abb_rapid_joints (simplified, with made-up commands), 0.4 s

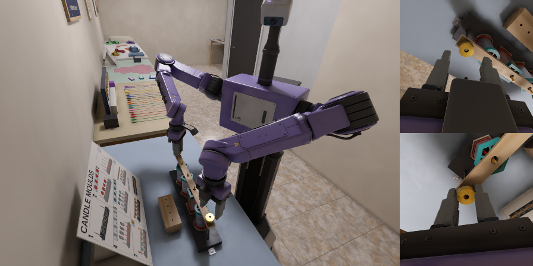R joints 135 60 39 134 76 81 -75, 367 -219 157, 0 0 -100, 91 42 0, 29. L joints 124 21 47 91 -33 -77 69, 532 109 189, 0 0 -100, -3 -100 0, 51. Torso joints 768. Base. Camera 872 341 718, -65 -55 -52, -66 75 3
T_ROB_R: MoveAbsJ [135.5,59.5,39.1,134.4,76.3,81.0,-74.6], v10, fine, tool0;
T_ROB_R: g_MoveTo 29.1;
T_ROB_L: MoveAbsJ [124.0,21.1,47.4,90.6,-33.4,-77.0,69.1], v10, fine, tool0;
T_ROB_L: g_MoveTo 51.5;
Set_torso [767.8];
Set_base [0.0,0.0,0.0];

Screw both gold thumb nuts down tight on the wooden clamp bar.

T_ROB_R: MoveAbsJ [133.8,59.0,38.6,134.2,75.3,79.3,-73.4], v30, fine, tool0;
T_ROB_R: g_MoveTo 0.4;
T_ROB_L: MoveAbsJ [124.0,21.2,47.4,90.6,-33.4,-77.0,69.1], v10, fine, tool0;
Set_base [-0.1,0.0,0.0];
